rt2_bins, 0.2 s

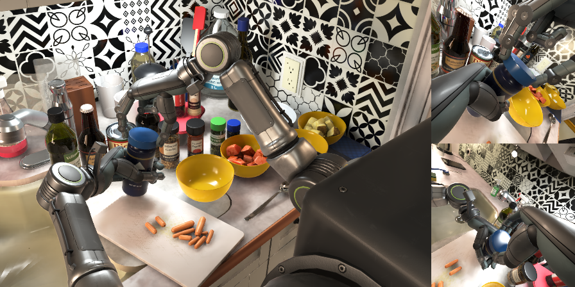R 732 -42 191, 6 20 -98, 79 59 17, 56, tips 18 19 148, 28 92 149, 7 93 149, -11 49 69, -26 49 62. L 724 -65 85, -35 -83 -44, -93 35 8, 2, tips 17 -40 144, 26 -65 146, 6 -54 145, -15 -66 144, -33 -94 130. Camera 1 367 759, 63 -52 -58, -63 -78 2

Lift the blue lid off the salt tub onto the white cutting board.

0 129 128 128 125 117 179 164 128 128 128 128 128 128 128 128 128 128 129 127 128 128 128 128 128 128 129 129 122 255 128 128 128 128 128 128 128 128 128 128 128 128 128 128 128
